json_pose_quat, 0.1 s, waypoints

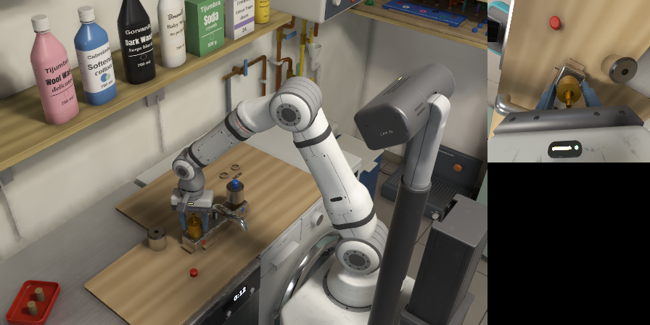R 510 137 83, -1 0 -100, 84 55 -1, 50. Base. Camera -306 886 1147, 51 -61 -61, -77 -64 0
{"arm": {"position": [0.510, 0.137, 0.083], "rotation": [0.003, -0.476, -0.880, 0.004], "gripper": 0.050}, "base": [0.000, 0.000, 0.000]}

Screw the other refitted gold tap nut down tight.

{"arm": {"position": [0.510, 0.137, 0.084], "rotation": [0.004, -0.481, -0.877, 0.003], "gripper": 0.010}, "base": [0.000, 0.000, 0.001]}
